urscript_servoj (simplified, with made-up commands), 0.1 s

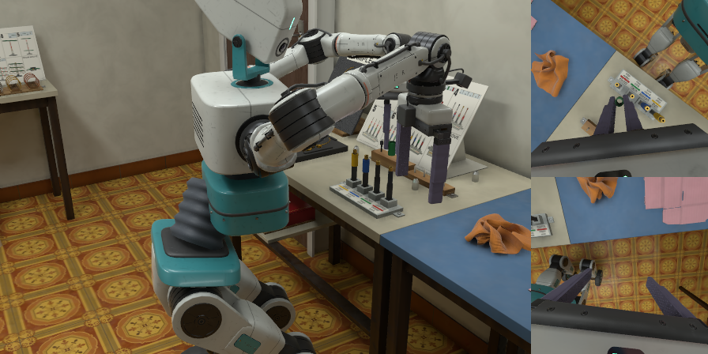R joints 13 118 12 111 126 -102 25, 306 -405 242, 0 0 -100, 0 -100 0, 128. L joints 109 18 -91 83 -61 87 -53, 443 -3 169, -11 -23 -97, -87 49 -1, 18. Torso joints 194. Base. Camera -241 -1393 718, 22 90 -39, 97 -24 -2
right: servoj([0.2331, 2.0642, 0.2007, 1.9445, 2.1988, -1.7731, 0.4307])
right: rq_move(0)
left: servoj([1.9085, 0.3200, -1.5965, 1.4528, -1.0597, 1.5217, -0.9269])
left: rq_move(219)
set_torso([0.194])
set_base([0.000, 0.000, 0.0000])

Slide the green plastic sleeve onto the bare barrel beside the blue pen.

right: servoj([0.2329, 2.0655, 0.2016, 1.9438, 2.1990, -1.7738, 0.4303])
left: servoj([1.9163, 0.3901, -1.5856, 1.5548, -1.0459, 1.5288, -0.9123])
left: rq_move(255)
set_base([0.000, 0.000, -0.0002])
